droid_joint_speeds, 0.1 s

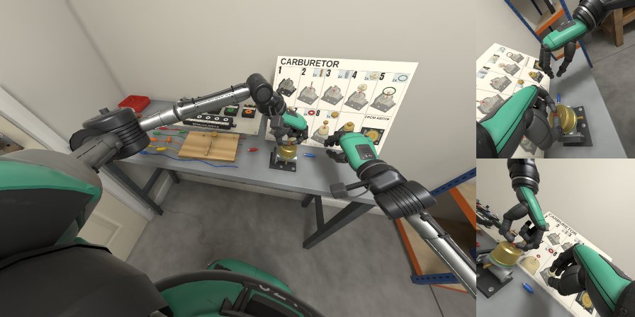R joints 16 44 -31 125 4 -33 40, 523 -97 105, 60 27 -75, 68 32 66, 8, tips 15 35 124, 21 58 125, 4 58 125, -12 59 122, -28 61 110. L joints 70 37 -68 99 75 -60 -7, 511 19 91, 2 -3 -100, -47 88 -3, 2, tips 18 -34 106, 19 -58 108, 7 -45 64, -10 -41 58, -22 -41 52. Torso joints 276. Base. Head 21 45. Camera 114 30 466, 59 26 -77, 36 -93 -3

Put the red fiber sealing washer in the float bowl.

[0.00, 0.00, 0.00, 0.00, 0.00, 0.00, 0.00, 0.92, 0.000, 0.000, 0.000, 0.000, 0.000, 0.000, 0.000, 0.000, 0.000, 0.000, 0.000, 0.000, 0.000, 0.000, 0.000, -0.01, 0.00, -0.01, -0.01, -0.01, 0.01, 0.00, 1.00, 0.000, 0.000, 0.000, 0.000, 0.000, 0.000, 0.000, 0.000, 0.000, 0.000, 0.000, 0.000, 0.000, 0.000, 0.000, 0.000, 0.000, 0.000, 0.00, 0.00, 0.00]
